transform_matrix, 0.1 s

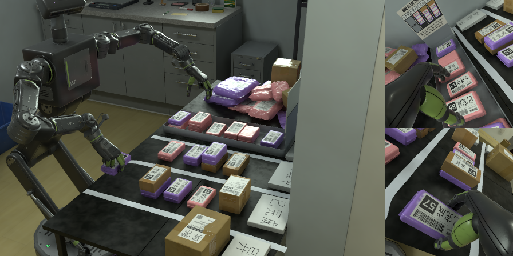R 350 -148 59, -9 13 -99, 100 -4 -9, 62, tips 15 3 126, 24 80 125, 7 80 125, -10 42 56, -22 42 51. L 474 393 192, 2 -12 -99, -100 -6 -1, 88, tips 15 4 125, 23 -98 125, 6 -98 125, -10 -40 66, -21 -39 59. Base. Camera 1412 -1485 1073, -41 79 -45, 89 45 -2
right matrix: 0.050 0.995 -0.086 0.350 0.990 -0.038 0.134 -0.148 0.130 -0.091 -0.987 0.059; gripper: 0.062; thumb: 0.015 0.003 0.126; index: 0.024 0.080 0.125; middle: 0.007 0.080 0.125; ring: -0.010 0.042 0.056; little: -0.022 0.042 0.051
left matrix: 0.063 -0.998 0.015 0.474 -0.990 -0.065 -0.124 0.393 0.125 -0.007 -0.992 0.192; gripper: 0.088; thumb: 0.015 0.004 0.125; index: 0.023 -0.098 0.125; middle: 0.006 -0.098 0.125; ring: -0.010 -0.040 0.066; little: -0.021 -0.039 0.059
base: 0.000 0.000 0.000

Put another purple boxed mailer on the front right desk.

right matrix: -0.001 0.999 -0.047 0.341 0.999 0.002 0.032 -0.159 0.032 -0.047 -0.998 0.046; gripper: 0.047; thumb: 0.016 0.029 0.125; index: 0.023 0.064 0.123; middle: 0.006 0.064 0.121; ring: -0.011 0.042 0.057; little: -0.022 0.042 0.050
left matrix: 0.021 -0.998 0.058 0.474 -1.000 -0.022 -0.022 0.417 0.023 -0.058 -0.998 0.185; index: 0.023 -0.099 0.125; middle: 0.006 -0.099 0.125; ring: -0.010 -0.041 0.066
